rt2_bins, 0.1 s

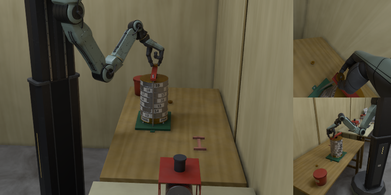R 35 596 334, 0 0 -100, 50 86 1, 11, tips 13 34 148, 23 75 150, 8 54 76, -14 52 68. Base. Camera 1757 -972 985, -71 61 -35, 66 76 0

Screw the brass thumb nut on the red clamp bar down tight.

0 128 128 128 128 128 128 255 123 119 130 128 136 131 128 128 128 128 128 128 128 128 128
